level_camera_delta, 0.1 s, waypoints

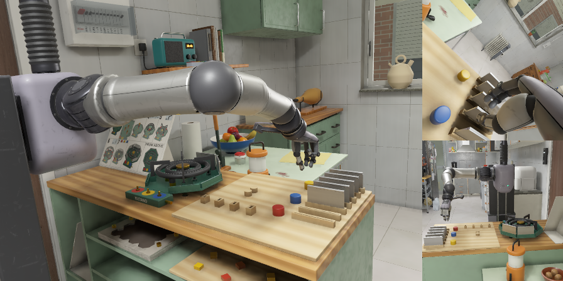R 241 264 865, 7 100 5, 76 -8 64, 17, tips 13 24 104, 20 54 105, 5 54 106, -8 34 55. Base. Camera 390, -2 20 98, 100 8 0

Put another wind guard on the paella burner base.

R533509449501486501501t500500500i500500500m498499499r500500499 B500500500
